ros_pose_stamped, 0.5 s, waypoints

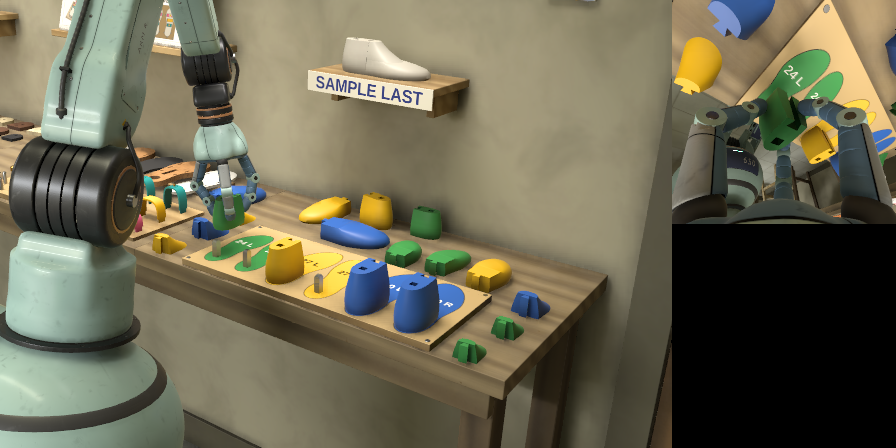R 367 134 87, 2 -16 -99, 24 -96 16, 41, tips 0 -30 146, 24 13 145, -25 14 145. Base. Camera -596 -747 552, 77 53 -35, 57 -82 3
pose: {position: {x: 0.3675, y: 0.1336, z: 0.0866}, orientation: {x: 0.989, y: 0.123, z: 0.000, w: 0.083}}
gripper: {position: 0.0410}
thumb: {thumb_x: 0.0000, thumb_y: -0.0297, thumb_z: 0.1458}
index: {index_x: 0.0235, index_y: 0.0128, index_z: 0.1448}
middle: {middle_x: -0.0254, middle_y: 0.0140, middle_z: 0.1452}
base: {forward: 0.0000, left: 0.0000, turn_left: 0.000}

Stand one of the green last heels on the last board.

pose: {position: {x: 0.3404, y: 0.1265, z: 0.0784}, orientation: {x: 0.994, y: 0.064, z: -0.010, w: 0.090}}
gripper: {position: 0.0264}
thumb: {thumb_x: 0.0000, thumb_y: -0.0166, thumb_z: 0.1409}
index: {index_x: 0.0116, index_y: 0.0050, index_z: 0.1398}
middle: {middle_x: -0.0112, middle_y: 0.0040, middle_z: 0.1391}
base: {forward: 0.0002, left: 0.0000, turn_left: 0.000}
